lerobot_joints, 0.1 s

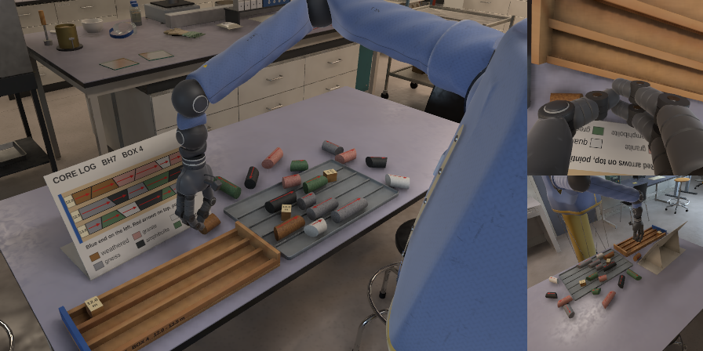R joints 99 30 -119 102 -64 3 79, 753 -139 115, 0 2 -100, 15 99 2, 0, tips 0 -6 175, 15 5 177, -15 6 177. Torso joints 735. Base. Camera 102 650 857, 42 -75 -51, -87 -49 0
{"j1.pos": 99.5, "j2.pos": 30.3, "j3.pos": -118.9, "j4.pos": 102.1, "j5.pos": -63.6, "j6.pos": 3.0, "j7.pos": 79.4, "grip.pos": 0, "thumb_x.pos": 0.0, "thumb_y.pos": -6.1, "thumb_z.pos": 174.5, "index_x.pos": 15.2, "index_y.pos": 5.4, "index_z.pos": 177.1, "middle_x.pos": -15.2, "middle_y.pos": 5.8, "middle_z.pos": 176.7, "t1.pos": 735.4, "forward.pos": 0.0, "left.pos": 0.0, "turn_left.pos": 0.0}

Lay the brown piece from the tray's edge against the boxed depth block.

{"j1.pos": 99.6, "j2.pos": 30.4, "j3.pos": -119.1, "j4.pos": 102.0, "j5.pos": -63.4, "j6.pos": 3.2, "j7.pos": 77.1, "grip.pos": 0, "thumb_x.pos": 0.0, "thumb_y.pos": -10.1, "thumb_z.pos": 175.5, "index_x.pos": 15.2, "index_y.pos": 8.3, "index_z.pos": 178.1, "middle_x.pos": -15.2, "middle_y.pos": 9.8, "middle_z.pos": 177.7, "t1.pos": 735.4, "forward.pos": 0.0, "left.pos": -0.1, "turn_left.pos": 0.0}
